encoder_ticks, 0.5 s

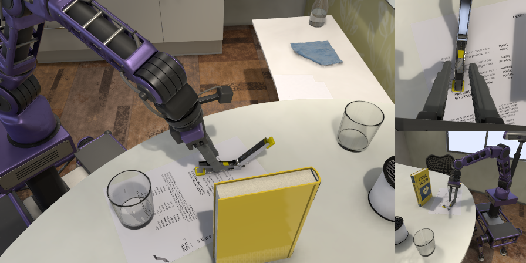R joints 62 27 -19 81 27 60 126, 236 -567 39, 31 -21 -93, -57 -82 -1, 26. Torso joints 91. Camera -92 -895 605, 45 53 -72, 74 -67 -3
2749,2354,1832,2965,2359,2733,3482,26,91

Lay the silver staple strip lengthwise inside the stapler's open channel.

2748,2345,1827,2948,2354,2757,3491,26,91
